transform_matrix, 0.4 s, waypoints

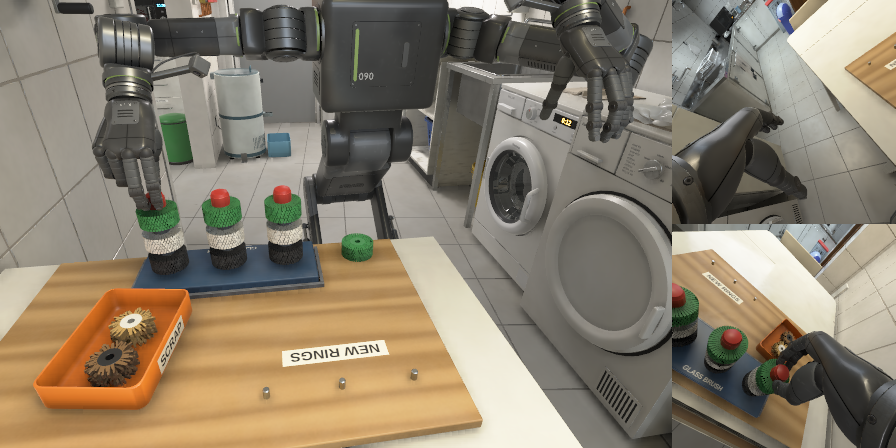R 435 -463 167, 0 -1 -100, 100 2 0, 20, tips 15 29 124, 24 65 125, 6 64 125, -10 41 58, -22 41 52. L 481 183 259, 0 0 -100, -100 0 0, 96, tips 15 12 123, 21 -106 124, 4 -106 125, -13 -107 122, -28 -104 102. Base. Camera 1007 -305 421, -85 18 -49, 20 98 1
right matrix: -0.019 1.000 -0.002 0.435 1.000 0.019 -0.005 -0.463 -0.005 -0.002 -1.000 0.167; gripper: 0.020; thumb: 0.015 0.029 0.124; index: 0.024 0.065 0.125; middle: 0.006 0.064 0.125; ring: -0.010 0.041 0.058; little: -0.022 0.041 0.052
left matrix: 0.000 -1.000 -0.001 0.481 -1.000 0.000 0.002 0.183 -0.002 0.001 -1.000 0.259; gripper: 0.096; thumb: 0.015 0.012 0.123; index: 0.021 -0.106 0.124; middle: 0.004 -0.106 0.125; ring: -0.013 -0.107 0.122; little: -0.028 -0.104 0.102
base: 0.000 0.000 0.000

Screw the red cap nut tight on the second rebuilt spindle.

right matrix: 0.694 0.720 -0.003 0.436 0.720 -0.694 0.002 -0.463 -0.001 -0.003 -1.000 0.167; gripper: 0.005; thumb: 0.017 0.043 0.120; index: 0.022 0.058 0.124; middle: 0.006 0.056 0.122; ring: -0.010 0.043 0.056; little: -0.022 0.041 0.051
left matrix: 0.000 -1.000 -0.001 0.481 -1.000 0.000 0.001 0.183 -0.001 0.001 -1.000 0.259
